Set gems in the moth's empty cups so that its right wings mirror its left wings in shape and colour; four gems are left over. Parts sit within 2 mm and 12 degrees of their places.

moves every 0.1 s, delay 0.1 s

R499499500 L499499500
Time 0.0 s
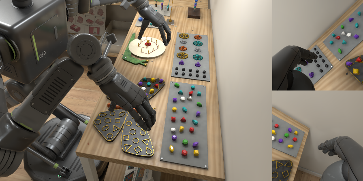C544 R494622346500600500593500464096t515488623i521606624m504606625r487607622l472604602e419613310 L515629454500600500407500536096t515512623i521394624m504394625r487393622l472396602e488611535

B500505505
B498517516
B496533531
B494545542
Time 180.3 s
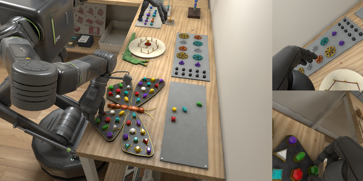C544 R461667377500600500455500411013t515527624i515566626m507544569r491541561l479540556e440589339 L516629498500600500402500520096t515512623i521394624m504394625r487393622l472396602e475611575

Rt500501500m500501504r499501503l500499504
Rr499500502
Rr500500502l500500502
Rm500500502l500500501
hold
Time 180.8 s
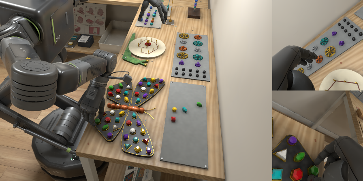C544 R461667377500600500455500411013t515527625i516566625m507544573r490541565l478539559e440589339 L516629498500600500402500520096t515512623i521394624m504394625r487393622l472396602e475611575

Rr500499501
R499497500m500499501
R499488501
R501476502
R507467505
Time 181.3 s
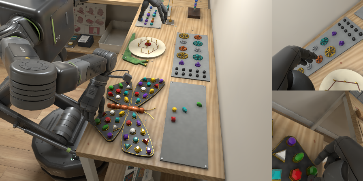C544 R461664377500600500455500411012t515527625i516566625m507544574r490540566l478539559e439587339 L516629498500600500402500520096t515512623i521394624m504394625r487393622l472396602e475611575

R513463508e503472511
R519459512e507461518
R521455514e506454523
R519459513e504463520
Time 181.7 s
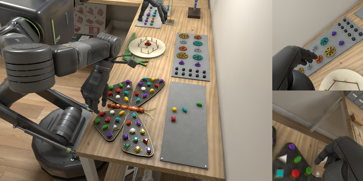C544 R468649381500600500455500411012t515527625i516566625m507543574r490540566l478539559e440574345 L516629498500600500402500520096t515512623i521394624m504394625r487393622l472396602e476611575

R513470510e502477513
R507484505
hold
R500498499
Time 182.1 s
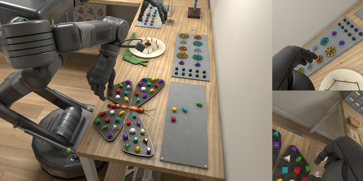C544 R472641384500600500455500411012t515527625i516566625m507543574r490540566l478539559e441568349 L516629498500600500402500520096t515512623i521394624m504394625r487393622l472396602e476611575

hold
hold
hold
hold
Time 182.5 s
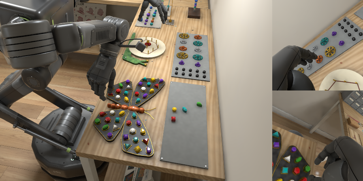C544 R472641384500600500455500411012t515527625i516566625m507543574r490540566l478539559e441568349 L515629498500600500402500520096t515512623i521394624m504394625r487393622l472396602e476611575

hold
hold
hold
hold
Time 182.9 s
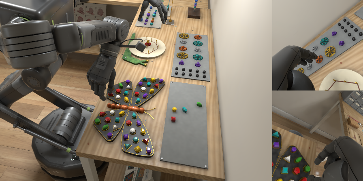C544 R472641384500600500455500411012t515527625i516566625m507543574r490540566l478539559e441568349 L516629498500600500402500520096t515512623i521394624m504394625r487393622l472396602e476611575

done
